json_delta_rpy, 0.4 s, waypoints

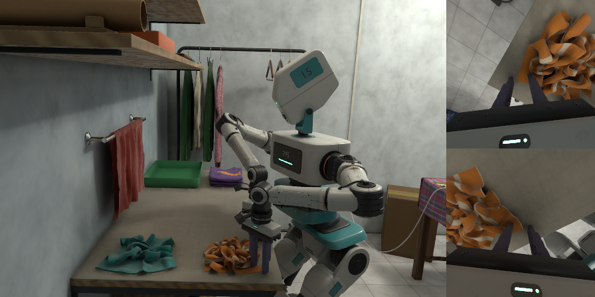R 322 94 735, 0 6 -100, -90 -45 -3, 40. L 405 266 737, -4 -4 -100, 32 -95 2, 39. Base. Camera 949 1175 1349, -40 -90 -20, -92 40 3

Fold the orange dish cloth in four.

{"right": {"position": {"x": 2.6, "y": 2.2, "z": -6.9}, "rotation": {"roll": 0.2, "pitch": -0.3, "yaw": 0.0}}, "left": {"position": {"x": 0.1, "y": -0.6, "z": -7.4}, "rotation": {"roll": -0.6, "pitch": -0.4, "yaw": 0.0}}, "base": {"forward": -0.3, "left": 0.0, "turn_left": 0.0}}
